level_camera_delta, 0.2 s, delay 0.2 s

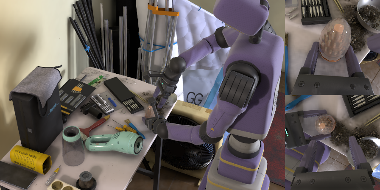R 95 1209 1404, -38 92 -9, -25 0 97, 58. L 68 1283 1374, -27 45 85, 95 0 30, 46. Camera 1978, 2 65 76, 100 -3 0

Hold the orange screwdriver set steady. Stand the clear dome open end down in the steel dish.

R478540481499496500497 L500500500500500500495
